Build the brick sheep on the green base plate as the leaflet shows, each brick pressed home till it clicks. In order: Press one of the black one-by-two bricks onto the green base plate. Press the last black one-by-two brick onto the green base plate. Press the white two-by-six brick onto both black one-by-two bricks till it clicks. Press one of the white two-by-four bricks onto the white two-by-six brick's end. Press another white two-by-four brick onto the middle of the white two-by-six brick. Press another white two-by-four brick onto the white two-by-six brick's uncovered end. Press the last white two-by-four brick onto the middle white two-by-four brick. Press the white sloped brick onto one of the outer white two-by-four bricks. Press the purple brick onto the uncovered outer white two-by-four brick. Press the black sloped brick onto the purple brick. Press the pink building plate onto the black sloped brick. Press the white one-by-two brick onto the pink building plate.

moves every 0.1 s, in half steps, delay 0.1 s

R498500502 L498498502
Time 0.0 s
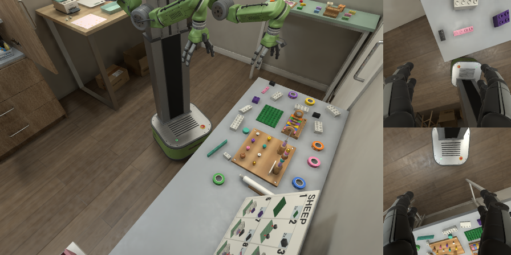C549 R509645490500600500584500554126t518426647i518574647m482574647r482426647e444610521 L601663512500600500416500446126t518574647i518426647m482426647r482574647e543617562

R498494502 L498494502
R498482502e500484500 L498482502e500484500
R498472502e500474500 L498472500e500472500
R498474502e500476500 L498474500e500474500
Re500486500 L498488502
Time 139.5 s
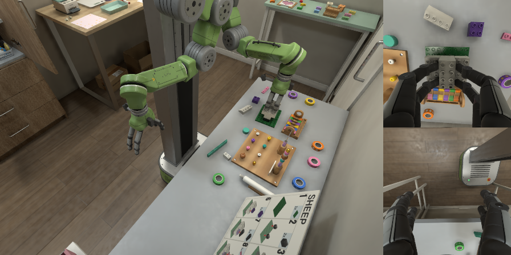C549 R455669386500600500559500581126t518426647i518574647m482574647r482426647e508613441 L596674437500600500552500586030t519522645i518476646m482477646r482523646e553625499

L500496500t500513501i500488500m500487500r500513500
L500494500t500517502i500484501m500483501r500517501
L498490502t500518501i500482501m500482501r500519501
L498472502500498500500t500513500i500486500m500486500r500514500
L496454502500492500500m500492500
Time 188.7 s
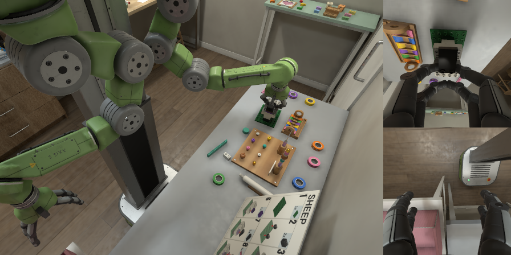C549 R394670309500600500560500580126t518426647i518574647m482574647r482426647e449612363 L593667434522590537413501550024t517520646i518479646m482495641r482505641e505622423

hold
hold
L496522498502500500500
L498512500504500500500
L500504502506500501500
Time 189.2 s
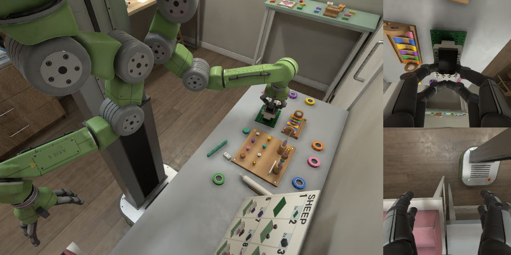C549 R394670309500600500560500580126t518426647i518574647m482574647r482426647e449612363 L593667434521591537413501549024t517520646i518479646m482495641r482505641e505622423

L500498502506500499500
L500494502
L500490502
hold
hold
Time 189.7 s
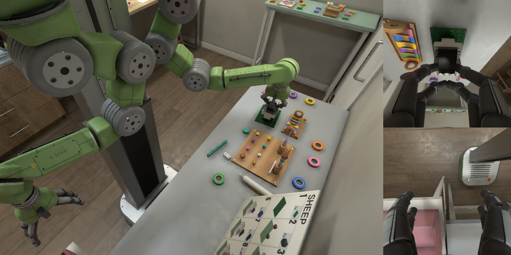C549 R395669309500600500560500580126t518426647i518574647m482574647r482426647e449612363 L594666434522589539413500549024t518520646i518479646m482495641r482505641e505622422

hold
hold
hold
L498502500500502500500
hold
L498502500
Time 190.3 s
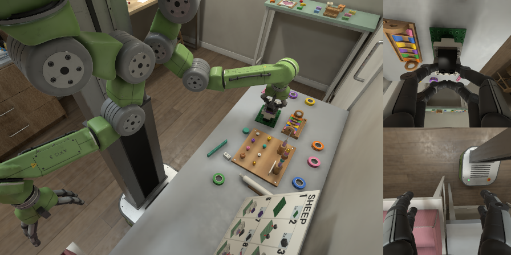C549 R395669309500600500560500580126t518426647i518574647m482574647r482426647e449612363 L593666434522589539414500550024t518520646i518479646m482495641r482505641e504622422

L498502500
L498502500
L498502502
L500502502
L500502500
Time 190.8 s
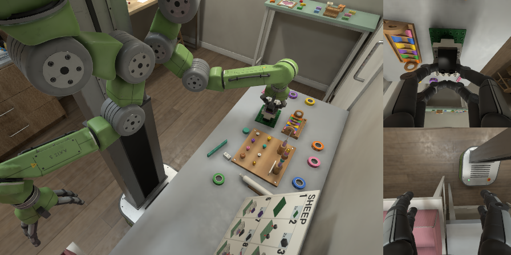C549 R395669309500600500560500580126t518426647i518574647m482574647r482426647e449612363 L593667435522589539414500550024t518520646i518479646m482495641r482505641e504622423

hold
hold
Li501548470
L498500500500500498500i501548470
Li501548470
Li502548470
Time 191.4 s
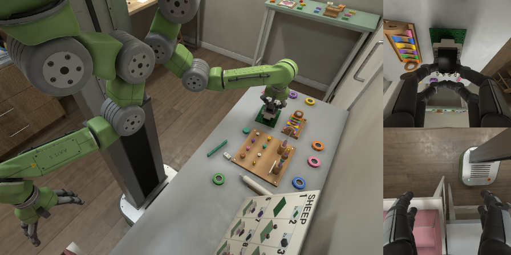C549 R395669309500600500560500580126t518426647i518574647m482574647r482426647e449612363 L593667434523589539414500550024t518520646i518479646m482495641r482505641e504622423

Li502548470
Li502548470
Li502548470
Li502548470
Li502548470
L498504500i502548470
L498508502498500500500i502548470
L498514500498500502500i502548470
L498520500498500504500i502548470
L498524498496500504500i502548470
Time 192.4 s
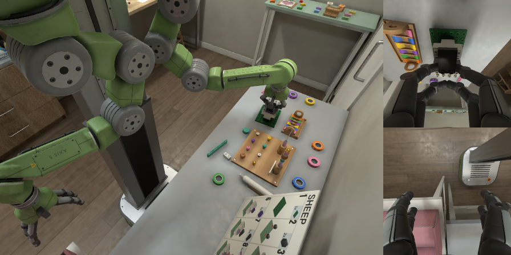C549 R395669309500600500560500580126t518426647i518574647m482574647r482426647e449612363 L593668434523590538414501550024t518520646i518479646m482495641r482505641e504622423

L496526498496500504500i502548470
hold
hold
L498516500502502502500
L498508500504502500500
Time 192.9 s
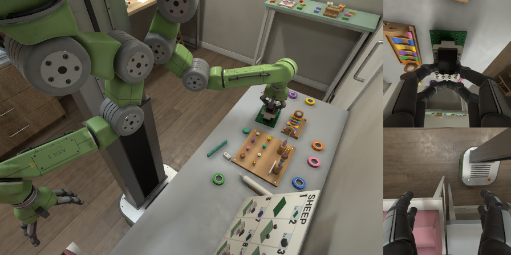C549 R394670309500600500560500580126t518426647i518574647m482574647r482426647e449612363 L593669434522591536413501550024t517520646i518479646m482495641r482505641e505622423

L498500500506500499500
L498494500
L498490500502500498500
L498488500
hold
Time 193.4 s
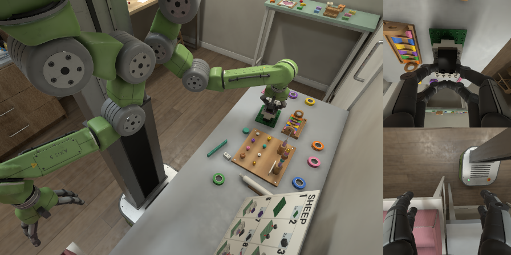C549 R395669309500600500560500580126t518426647i518574647m482574647r482426647e449612363 L593667434522590538414500550024t518520646i518479646m482495641r482505641e504622423

L498496502
hold
hold
hold
L498502500t500470485i500542476m500526483r500474483
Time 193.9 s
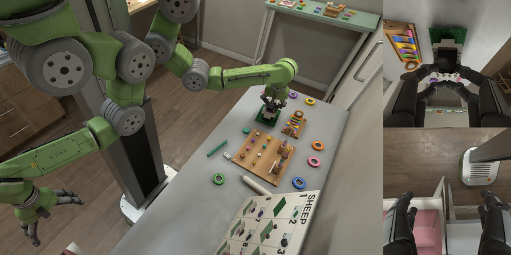C549 R395669309500600500560500580126t518426647i518574647m482574647r482426647e449612363 L593667435523590538414500550024t518520646i518479646m482495641r482505641e504622423

L498506500t500487495i500520493m500512494r500488494
L498506500t500501500i500500501m500501500r500500501
Lt500501500i500499500m500499500r500501500
Lt500501500i500499500m500499500r500501500
L500498500t500501499i500499499m500499499r500501499
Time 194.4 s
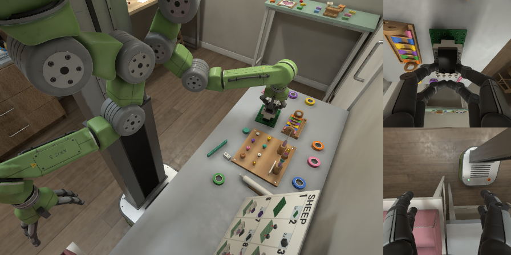C549 R395669309500600500560500580126t518426647i518574647m482574647r482426647e449612363 L593668434523590538414500550030t518523646i518477647m482493642r482507642e504622423

L500496500t500503500i500496500m500496500r500504500
Lt500511500i500490500m500482503r500517503
L498494500i500492500m500480504r500519504
L498490500t500505501i500496500m500483504r500517504
L496476500t500499500m500490502r500510502
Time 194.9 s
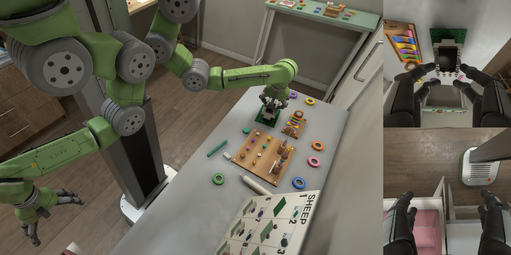C549 R395669309500600500560500580126t518426647i518574647m482574647r482426647e449612363 L593666434523590538414501550048t518533646i518469647m482474646r482525645e504622423

L498462502
L510464517r500503500
L518476534
L513486528m500499500
L505494511
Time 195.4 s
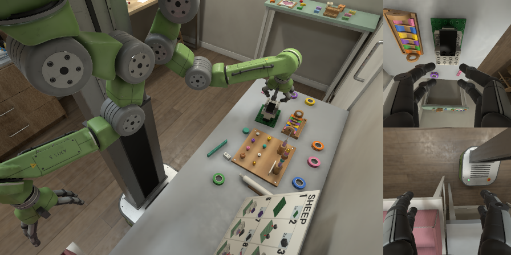C549 R395669309500600500560500580126t518426647i518574647m482574647r482426647e449612363 L596659439523590538414500550046t518531646i518469647m482470646r482531646e507620423

hold
hold
hold
hold
Lt500502501i500498501m500498501r500502501
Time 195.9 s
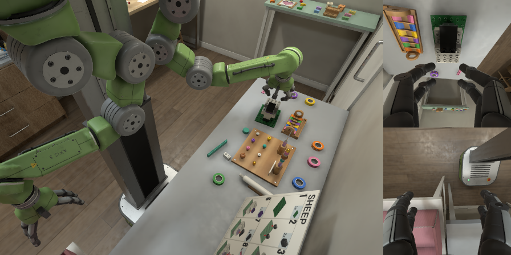C549 R395669309500600500560500580126t518426647i518574647m482574647r482426647e449612363 L596659439523590538414500550046t518531646i518469647m482469646r482531646e507620423

Lt500513503i500488503m500487503r500513503
Lt500528504i500472503m500472503r500528503
Lt500534501i500464500m500464500r500536500
Lt500528497i500470497m500470497r500530497
Lt500516496
hold
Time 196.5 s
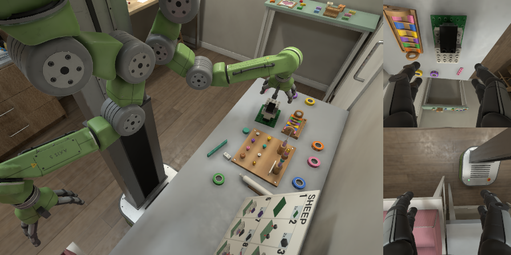C549 R395669309500600500560500580126t518426647i518574647m482574647r482426647e449612363 L596659439523590538414500550123t518570648i518430648m482430648r482570648e507620423

Li500497499
hold
hold
L500496518496502504500t501491500i500505500m500505500r500494500
L502494540491504509500t501487500i500511500m500511500r500489500
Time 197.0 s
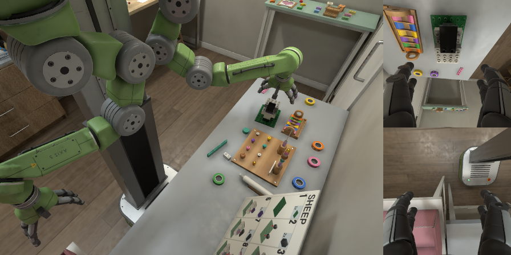C549 R395669309500600500560500580126t518426647i518574647m482574647r482426647e449612363 L596659439523590538414500550126t518574646i518426647m482427647r482573647e507620423

L507504567485506512500t500489500i500511500m500511500r500488500
L510520588480508514500t500492499i500510499m500510499r500489499
L513530598478510516500t500494500i500510500m500510500r500489500
L515534600478510516500t500495500i500510500m500511500r500488500
L515540598478510514500t500495500i500511500m500512500r500488500
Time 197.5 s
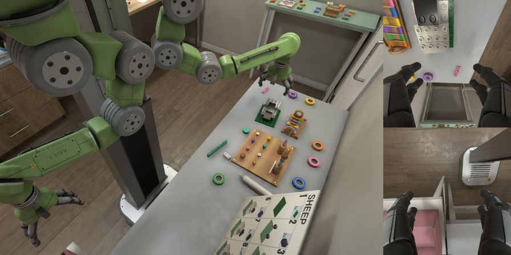C549 R395669309500600500560500580126t518426647i518574647m482574647r482426647e449612363 L599664461512597521418498557097t519557647i518444647m482444647r482555647e520617432

Re500498500 L514546594478512514500t500494500i500510500m500511499r500488496e560492559
L511546584481512512500t500493500i500511495m500511493r500488490
L510542572485508508500t500492500i500511491m500512488r500487485
L507536549491506505500t500491497i500512485m500512486r500489488
L501530526496504504500t500491493i500511488m500511490r500490493
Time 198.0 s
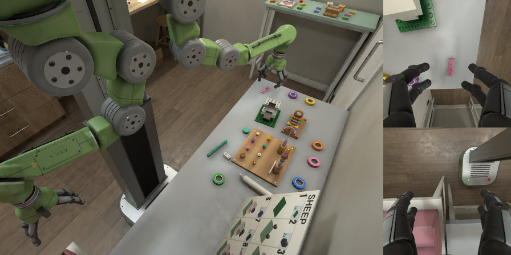C549 R395669309500600500560500580126t518426647i518574647m482574647r482426647e449612363 L603675482502600502423500564072t519548647i518460643m482462640r482535637e533614445

L499518510t500491490i500510493m500510495r500490498
Lt500489487i500510497m500509498r500495499
Lt500489491i500506499m500505500r500496500
Lt500492495i500505500m500503500r500498500
Lt500494498
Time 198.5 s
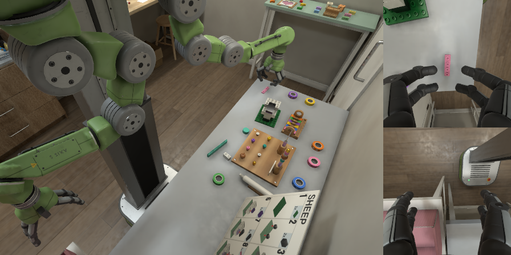C549 R395669309500600500560500580126t518426647i518574647m482574647r482426647e449612363 L603680486500600500425500566039t519531632i518476631m482477631r482524630e535613448

Lt500500501i500501500
Lt500499499i500505498m500506498r500495498
Lt500498500i500501500m500501500r500499500
Lt500496499i500503499m500503499r500497499
Lt500496500i500498501m500498501r500502501
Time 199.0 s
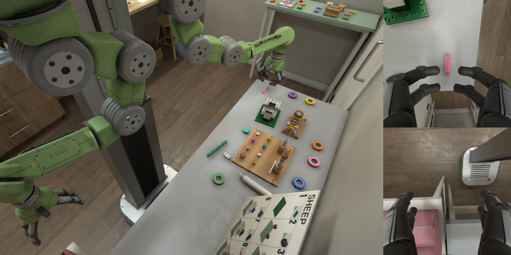C549 R395669309500600500560500580126t518426647i518574647m482574647r482426647e449612363 L603680486500600500424500566030t519526631i518480630m482480630r482520630e535613448

L496498498
Lt500499500
hold
Lm500499500
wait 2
L498516500
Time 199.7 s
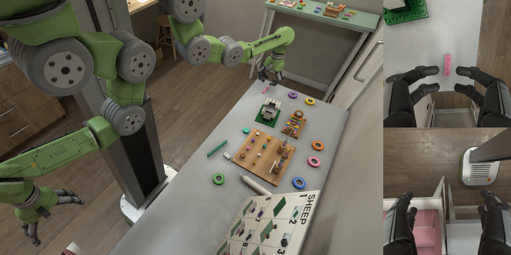C549 R395669309500600500560500580126t518426647i518574647m482574647r482426647e449612363 L603680485500600500424500566028t519522630i518478631m482478631r482522630e535613448

L498536502
L498548504498502500500
L498552502
L498544500
L498530498
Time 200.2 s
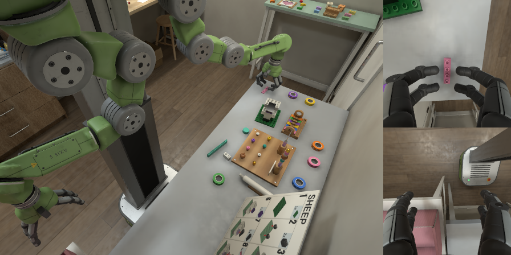C549 R395669309500600500560500580126t518426647i518574647m482574647r482426647e449612363 L603690486500600499425500566028t519522630i518478631m482478631r482522630e537615449

L498512500
L496502498
hold
hold
L498500500t500497500i500503500m500503500r500497500
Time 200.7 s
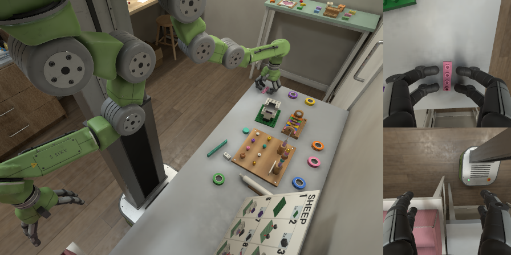C549 R395669309500600500560500580126t518426647i518574647m482574647r482426647e449612363 L603694486500600499425500566028t519522630i518478631m482478631r482522630e537616449

L498502502502500500500t500495500i500505500m500505500r500495500
L498502500t500495500i500505500m500505500
L498502500i500505500m500505500r500495500
L498500500t500498500i500505500m500505500r500495500
Lt500498500i500505500m500505500r500495500
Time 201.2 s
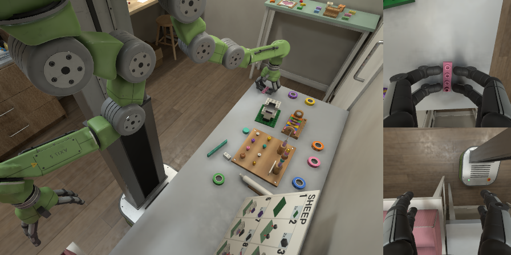C549 R395669309500600500560500580126t518426647i518574647m482574647r482426647e449612363 L603695486500600500425500566017t519517630i518483631m482483631r482517630e537616449

Lt500497500i500505500m500505500r500495500
L498494500t500496500i500505500m500500499r500501500
L498482500t500500499i500502499m500502499r500498499
L498470500t500498498i500505496m500506496r500494496
L498456500i500506496m500506497r500493497
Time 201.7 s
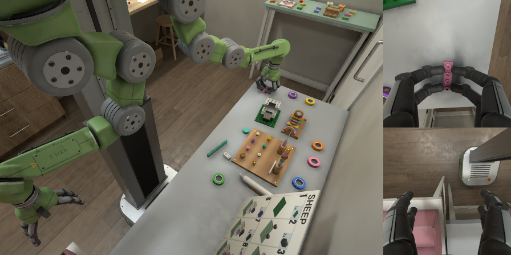C549 R395669309500600500560500580126t518426647i518574647m482574647r482426647e449612363 L603693486500600500425500566010t519514631i518488632m482487630r482514631e537616449

L498450498t500497498i500506496m500507497r500493496
L496468498i500507496r500492496
L498488500t500496497m500508496r500491495
L498498500i500509495m500509495r500490494
Lt500495497r500489494
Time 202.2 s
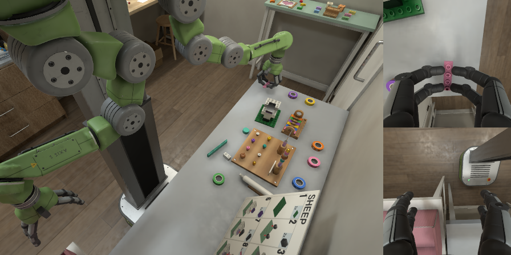C549 R395669309500600500560500580126t518426647i518574647m482574647r482426647e449612363 L603685486500600500425500566010t519514630i518488631m482488630r482514631e536614449

L498496498500498500500
L495482489500488500500
L492468477500474500500
L490464461500460500500
L487466450500448500500
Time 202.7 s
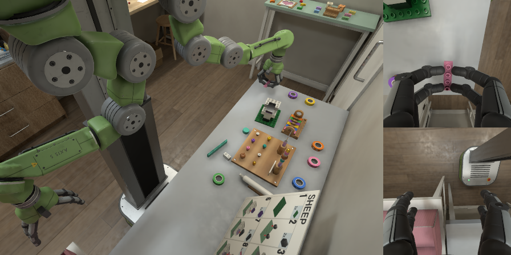C549 R395669309500600500560500580126t518426647i518574647m482574647r482426647e449612363 L602682484500600500419500558010t519514630i518488630m482488630r482514631e534614447

L486468442500440500500
L487466436498434500500
L485464432498432500500
L484464428500434500500e473492469
L484468426500434500500e473496469
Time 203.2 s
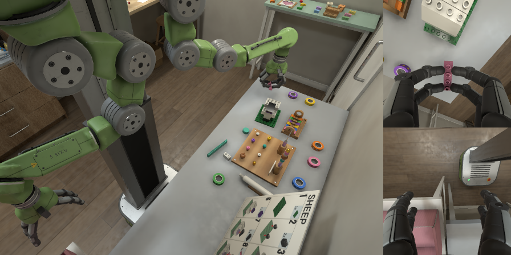C549 R395669309500600500560500580126t518426647i518574647m482574647r482426647e449612363 L599673468500600500400500505010t519514630i518488631m482488630r482514631e527612438

L484474426498434500500
L484480424498434500500
L484484426498434502500
L486484430498434502500
L485486434498436500500i500510494m500510494
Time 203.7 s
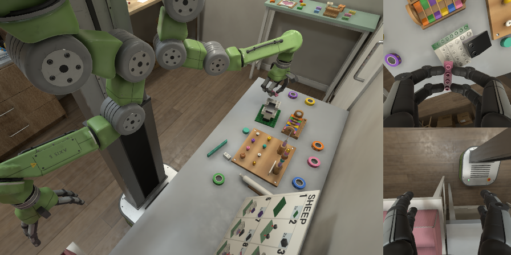C549 R395669309500600500560500580126t518426647i518574647m482574647r482426647e449611363 L595666447500600501416501445010t519514630i518488631m482488630r482514631e520609430

L486492442500444500500
L489498455500456500500
L493510471498472500500
L496516485498486500500
L496512496
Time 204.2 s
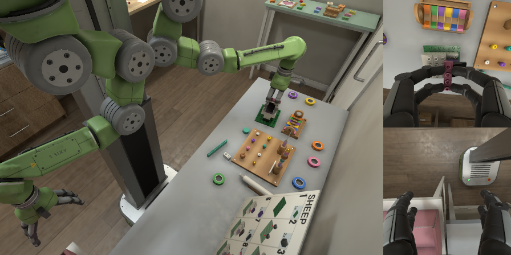C549 R395669309500600500560500580126t518426647i518574647m482574647r482426647e449611363 L592666433500600500450500413010t519514630i518488630m482488630r482514631e515607426

L498504500500498500500
hold
hold
hold
hold
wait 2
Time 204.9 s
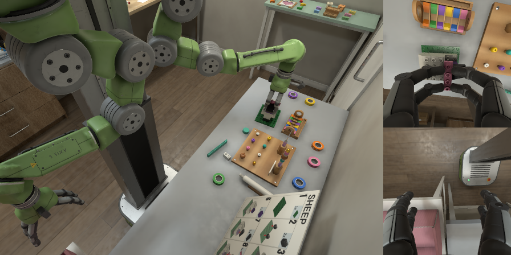C549 R395669309500600500560500580126t518426647i518574647m482574647r482426647e449611363 L592667432500600500452500412010t519514630i518488630m482488630r482514631e515607426

hold
L500498502
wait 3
L498502500
L498506500
hold
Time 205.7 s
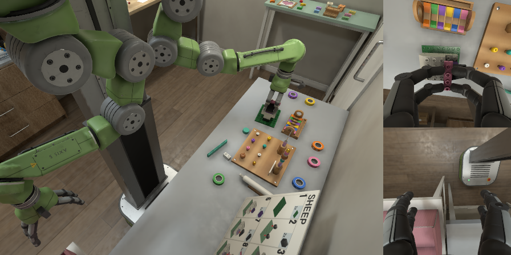C549 R395669309500600500560500580126t518426647i518574647m482574647r482426647e449611363 L592667433500600500452500413010t519514630i518488630m482488630r482514631e515607426

L498502500
L498502500
L498504500
L498506500
L498508500
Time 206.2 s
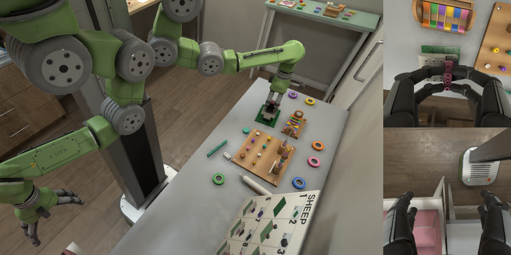C549 R395669309500600500560500580126t518426647i518574647m482574647r482426647e449611363 L592668433500600500452500412010t519514630i518488630m482488630r482514631e515608426

L498512500
L498516500
L498520500
L498522500
L498522500t500496499m500511494
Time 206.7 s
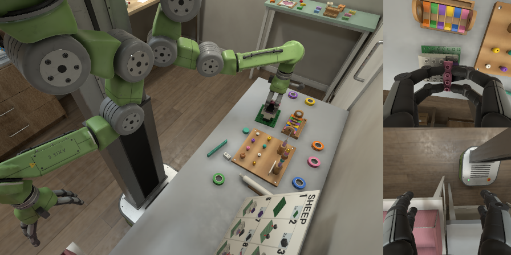C549 R394670309500600500560500580126t518426647i518574647m482574647r482426647e449611363 L592669433501600500452501412010t519514629i518487631m482487630r482514629e516608426

hold
L498510500
L498504500
L498498500
L498494500
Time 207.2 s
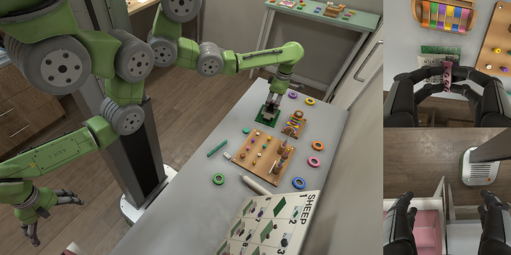C549 R395669309500600500560500580126t518426647i518574647m482574647r482426647e449611363 L592669433500600500452500412011t519514629i518487630m482487630r482513630e515608426

L498490500
L498488500
L496492500
hold
hold
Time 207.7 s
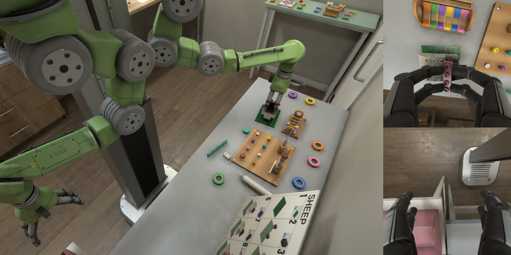C549 R395669309500600500560500580126t518426647i518574647m482574647r482426647e449611363 L592667433500600500452500413011t519515629i518488631m482487630r482513630e515607426

hold
hold
L508494519500516500500
L516490540500534500500
L520492559500550500500
L523496569500562500500
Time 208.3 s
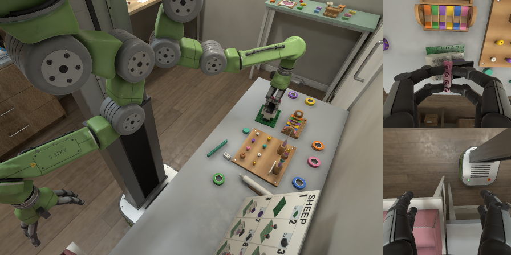C549 R395669309500600500560500580126t518426647i518574647m482574647r482426647e449611363 L595666440500600500433500426011t519515629i518488631m482487630r482513630e519607429

L522502571500568500500
L519512568500570500500
Re498500500 L512524572500570500500e525524527
L510534576500572498500
L506542575500572498500
